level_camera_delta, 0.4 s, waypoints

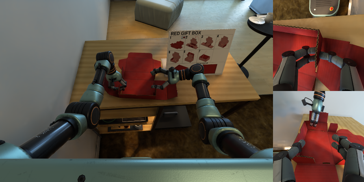R 102 593 461, -92 38 10, 4 -16 99, 72, tips 0 -45 145, 12 44 147, -12 44 146. L -107 674 441, 23 96 -19, -97 23 -3, 0, tips 0 9 126, 12 -7 129, -12 -6 131. Base. Head 0 57. Camera 1532, 0 84 54, 100 0 0

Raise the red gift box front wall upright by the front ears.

R510524495518498518501t500500500i500500500m500500500 L502509495499500499500t500486496i500516491m500520481 B500500500
